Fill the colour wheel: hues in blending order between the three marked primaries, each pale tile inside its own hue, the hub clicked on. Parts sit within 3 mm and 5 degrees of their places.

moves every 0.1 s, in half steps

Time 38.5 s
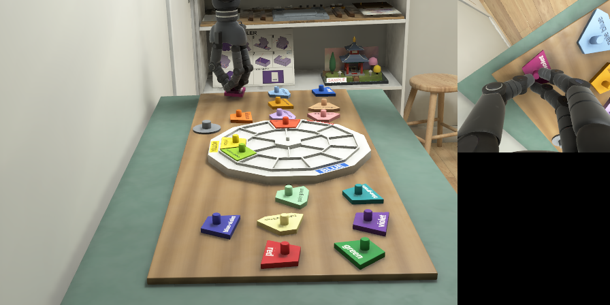C522 R498622675500600500581500441000t500490676i515518678m485503675e603511649

R508428486501498498500
R522432462501494498500
R537454435500490500500
R551476411500486500500e549470518
R559490394498482499500e549476518
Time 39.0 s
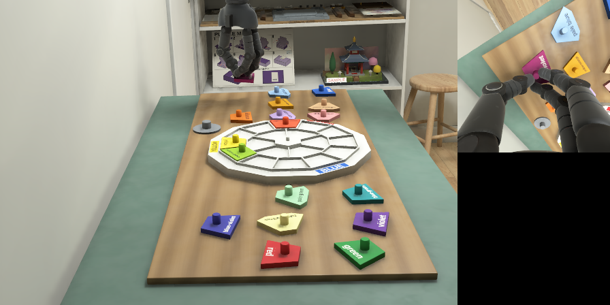C522 R506610660500600501586501448000t500490676i515518678m485503675e613501650

R564498384498482499500e546484518
R565498382498482499500e542490518
R565498382498480499500e537490514
R564498384497480498500e529492511
R563498385497482498500e521492508
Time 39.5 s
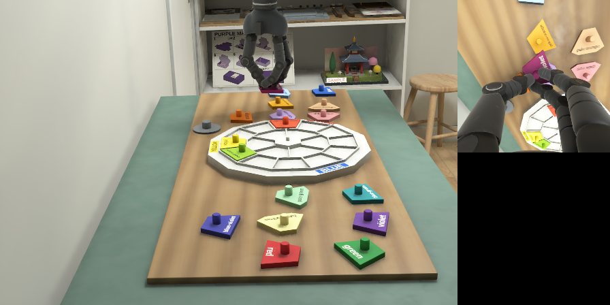C522 R521610633499600501593501462000t500490676i515518678m485503675e626496654

R564498384498482499500e516494504
R566498385498480499500e512494501
R565498382497480498500e506494499
R565498382497482498500e498494496
R564500384497482498500e493492493
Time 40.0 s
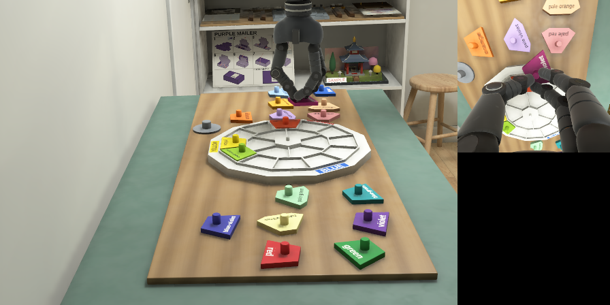C522 R540610600499600501598501480000t500490676i515518678m485503675e629492654

R561500388500482497500i500487496e487490488
R557500393498482499500e483490486
R549504412497486498500e484496488
R539508432497488498500
R523508458
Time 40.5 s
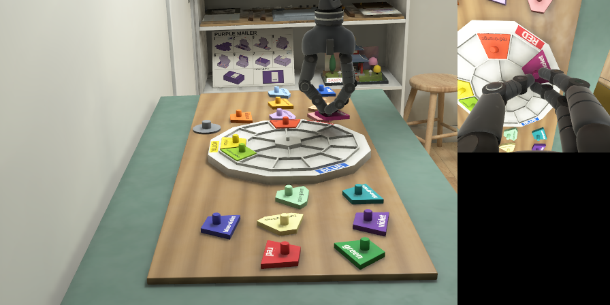C522 R553611577500600501600500494000t500490676i515518678m485503675e625488650

R509504477
R503504490
hold
R502500497
R502498497500498500500
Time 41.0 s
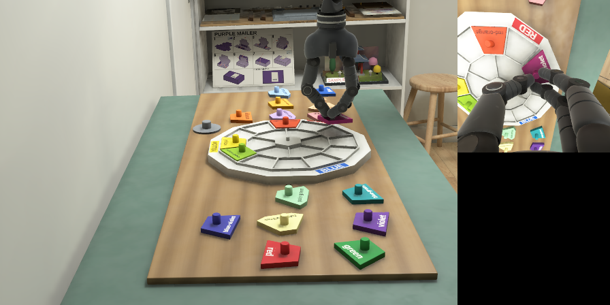C522 R554613576500600500600500494000t500490676i515518678m485503675e624489650

hold
hold
R500506497500496500500
R499514494500494500500
R499518494500494500500
